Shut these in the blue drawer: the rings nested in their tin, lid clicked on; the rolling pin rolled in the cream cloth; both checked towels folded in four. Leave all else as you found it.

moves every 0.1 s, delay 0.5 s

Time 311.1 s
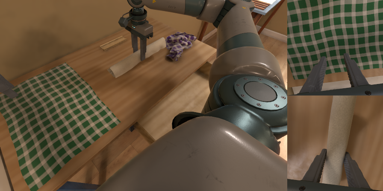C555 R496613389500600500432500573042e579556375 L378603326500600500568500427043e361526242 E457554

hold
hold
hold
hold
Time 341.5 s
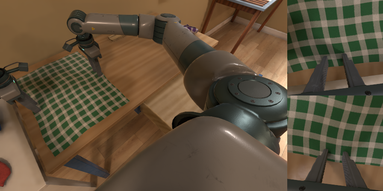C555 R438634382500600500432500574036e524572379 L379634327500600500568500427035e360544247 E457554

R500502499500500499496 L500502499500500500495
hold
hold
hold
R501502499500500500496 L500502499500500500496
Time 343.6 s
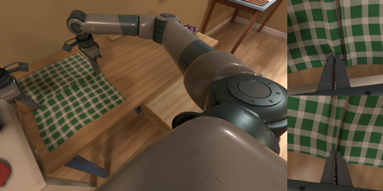C555 R438634382500600500432500573003e523572379 L380634327500600501568500427004e360544246 E457554

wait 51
R501499500 L500499498
R501495500 L500495498
R501488500 L499488498
R501481499 L499481498e502487501
R502475499 L500476498500500500495e502486501
R501474499 L500474498
R501474499 L500474499
R501475499 L500474499
R501475499 L500475498
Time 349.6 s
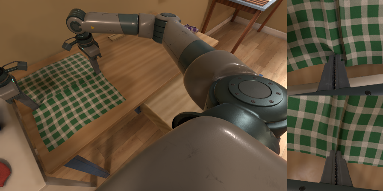C555 R439632382500600500432500573003e524571379 L380632326500600501568500427003e360543246 E457554

R501475499 L500475498
R501478500 L500479499
R500483499 L500484498
hold
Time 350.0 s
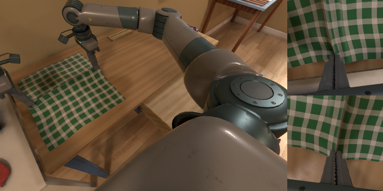C555 R439623382500600500432500573003e523566380 L380623326501600501568500427002e360537245 E457554

L500495499
hold
hold
hold
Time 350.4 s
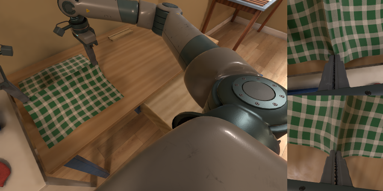C555 R439616382500600500432500573003e523563380 L380616326501600501568500427002e361533244 E457554

E509496
E533485
E564470
E589459
E596456
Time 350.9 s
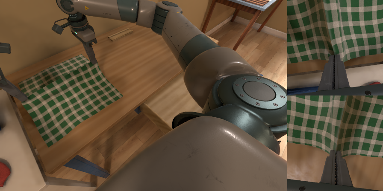C555 R439615382500600500432500573003e523562380 L380615326501600501568500427002e361533244 E457554

L500499498500500501500 E581463
E550477
hold
L499499499
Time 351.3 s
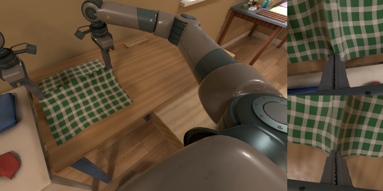C550 R464617389500600500445500583003e546564374 L397617344501600500555500417002e364534265 E466550

hold
hold
hold
hold
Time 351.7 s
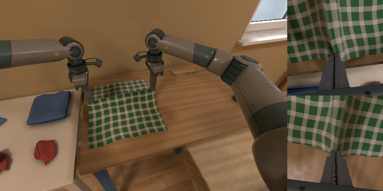C542 R515620391500600500474500597003e589567350 L438619369500600500526500403002e382537305 E485542

R501496499 L500497499
R501493499 L499494499
R500487499501500500500 L499488499
R500482499 L499482499501500501500
R500475500502500500500e498482502 L499474499502500501500
R500469500503500500500e501473501 L499469499
R500464501e501470501 L499464500503500501500
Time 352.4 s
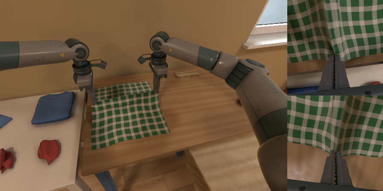C541 R518620390500600500476500597003e591567349 L440620370500600500524500403002e384537307 E486541

R500461501503500501500e500472500 L500462501503500501500
R500461502503500501500e499471500 L499461502503500501500
R500460503e498467499 L499461502503500501500
R500460504503500500500 L499460503503500501500
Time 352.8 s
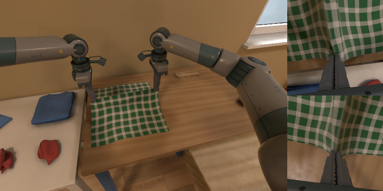C542 R518614390500600501475499597003e591561349 L440614370500600502524502403002e383533306 E486541

R500461504503500500500 L499461504503500501500
R500461506503500500500 L500461506503500501500e509480498
R500461508503500501500e493473499 L500462508
R501463512503500501500e493470498 L500463512503500501500
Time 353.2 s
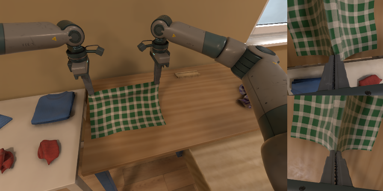C541 R518603391499600504475496597003e592554349 L440603371499600505524505403002e383528304 E486541

R501465516503500501500e491472498 L500465516503500501500
R502467521503500500500 L501468520503500501500
R502470524503500500500 L501471524503500501500
R503473528504500500500 L502474528503500501500
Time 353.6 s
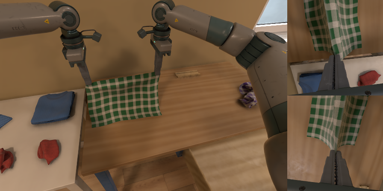C541 R518589393498600508475492597003e591542348 L440589373498600508524508403002e386519302 E486541

R503477530504500501500 L502477530504500502500
R503479531504500501500 L503479531
R503482531 L502482531504500502500
R503485528503501500500 L502485528
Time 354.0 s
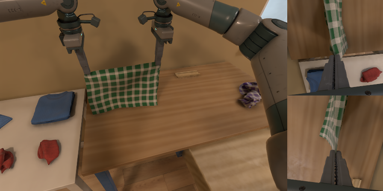C541 R518578399497599510475489596003e588534348 L440578379498599511524511404002e391515304 E486541

R502487523503500500500 L501488523503500501500
R502490517 L501491516
R501493511 L500493510
R501495505 L500496505
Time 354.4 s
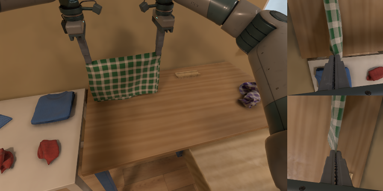C541 R519571409496599514475486596003e583531348 L441571389497599514524514404002e400514308 E486541

hold
hold
R500499499
hold
